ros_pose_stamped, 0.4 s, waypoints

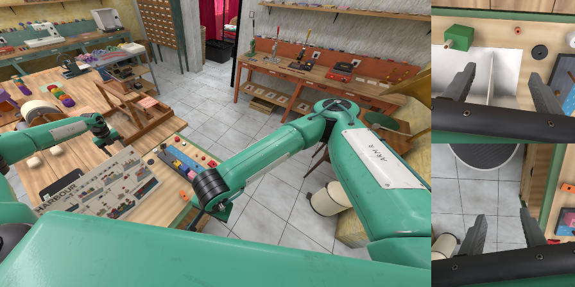R 262 41 329, 0 -1 -100, 29 96 -1, 46. L 549 631 205, -8 -12 -99, 80 -60 1, 73. Base. Camera 132 15 855, 64 9 -76, 14 -99 0
right_pose: {position: {x: 0.2616, y: 0.0409, z: 0.3294}, orientation: {x: -0.149, y: -0.989, z: 0.004, w: 0.001}}
right_gripper: {position: 0.0456}
left_pose: {position: {x: 0.5490, y: 0.6314, z: 0.2047}, orientation: {x: 0.893, y: 0.444, z: -0.061, w: 0.036}}
left_gripper: {position: 0.0730}
base: {forward: 0.0000, left: 0.0000, turn_left: 0.000}

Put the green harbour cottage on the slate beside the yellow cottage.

right_pose: {position: {x: 0.2619, y: 0.0407, z: 0.3294}, orientation: {x: -0.149, y: -0.989, z: 0.004, w: 0.002}}
left_pose: {position: {x: 0.4674, y: 0.6675, z: 0.1763}, orientation: {x: 0.896, y: 0.430, z: -0.097, w: 0.053}}
